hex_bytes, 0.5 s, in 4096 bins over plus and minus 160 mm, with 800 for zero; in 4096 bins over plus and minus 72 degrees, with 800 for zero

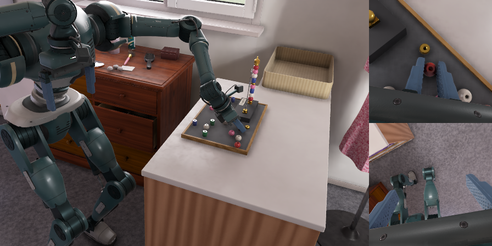R -259 384 734, 0 100 0, -57 0 -82, 110. L 248 657 1068, 63 76 12, 20 0 -98, 20. Base. Camera 685, 3 52 85, 100 -5 0

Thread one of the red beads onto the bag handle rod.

8008008008008008000009617ED668800800800FFF800800800
